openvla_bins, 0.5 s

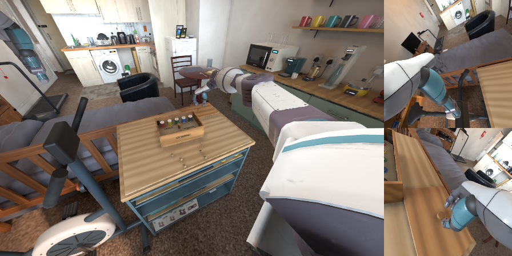R 66 -203 1073, 1 77 64, -91 -26 32, 36, tips 21 30 153, 34 86 154, 9 87 154. L -490 -179 411, 0 76 65, 73 44 -52, 119, tips 22 14 152, 30 -130 154, 6 -130 154. Camera 619, 0 -77 -64

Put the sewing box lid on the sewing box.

128 131 128 129 176 168 77 128 128 128 128 128 128 128 128 128 128 128 128 128 128 128 255 128 128 128 128 128 128 128 128 128
